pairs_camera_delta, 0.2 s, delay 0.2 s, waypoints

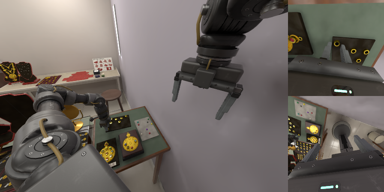R 147 26 278, 0 83 56, 78 35 -52, 110. L -309 266 807, 0 83 56, -13 -56 82, 29. Base. Camera 716, 0 -83 -56

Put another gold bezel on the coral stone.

R: position x=+0 y=+0 z=+0 | L: position x=-2 y=+1 z=+2 rotation rx=+0.2 ry=-0.1 rz=+0.1 | base forward=+0 left=+0 turn_left=-0.1
